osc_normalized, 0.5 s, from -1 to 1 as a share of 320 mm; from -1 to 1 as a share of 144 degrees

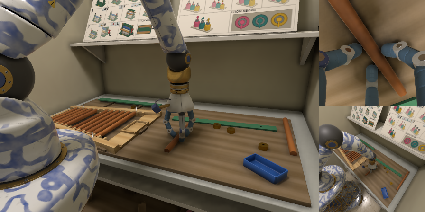R 460 -172 827, 0 0 -100, 88 47 0, 31, tips 0 -24 146, 20 12 147, -20 12 147. Base. Camera -128 -398 1147, 84 43 -32, 44 -90 -5

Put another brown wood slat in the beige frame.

[0.000, 0.000, 0.000, 0.000, 0.000, 0.000, 0.75, 0.000, 0.025, -0.002, -0.018, -0.014, -0.001, 0.022, -0.012, -0.001, 0.000, 0.000, 0.000]
